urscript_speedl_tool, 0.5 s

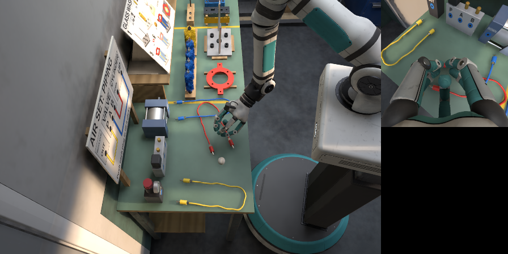R 59 1029 583, -64 64 -42, 11 62 78, 21, tips 0 -16 146, 15 -5 147, 11 15 146, 13 -17 94, -17 -6 147. Base. Camera 1150, -5 86 50, 100 6 0

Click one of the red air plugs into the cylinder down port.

speedl(in_tool([0.017, 0.038, 0.051, 0.51, -0.69, -0.73]), a=5)
rq_move(222)
set_thumb([0.000, 0.000, 0.000])
set_index([0.000, 0.000, 0.000])
set_middle([0.000, 0.000, 0.000])
set_ring([0.000, 0.000, 0.000])
set_little([0.000, 0.000, 0.000])
set_base([0.000, 0.000, 0.000])
